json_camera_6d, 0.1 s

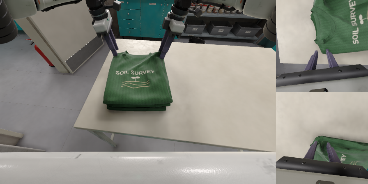R 129 -211 544, -17 56 81, 0 82 -57, 42. L -126 -230 556, 17 50 85, 0 86 -50, 36. Base. Head 0 55. Camera 1224, 0 -57 -82
{"right": {"position": [0.129, -0.211, 0.544], "rotation": [0.985, 0.095, 0.144, 0.004, 0.822, -0.570], "gripper": 0.042}, "left": {"position": [-0.126, -0.230, 0.556], "rotation": [0.985, -0.082, -0.150, -0.005, 0.864, -0.504], "gripper": 0.036}, "base": [0.000, 0.000, 0.000], "head": [-0.001, 0.958]}

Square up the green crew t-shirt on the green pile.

{"right": {"position": [0.130, -0.221, 0.552], "rotation": [0.985, 0.090, 0.147, 0.004, 0.841, -0.541], "gripper": 0.046}, "left": {"position": [-0.126, -0.234, 0.560], "rotation": [0.985, -0.078, -0.152, -0.005, 0.877, -0.481], "gripper": 0.042}, "base": [0.000, 0.000, 0.000], "head": [-0.001, 0.957]}
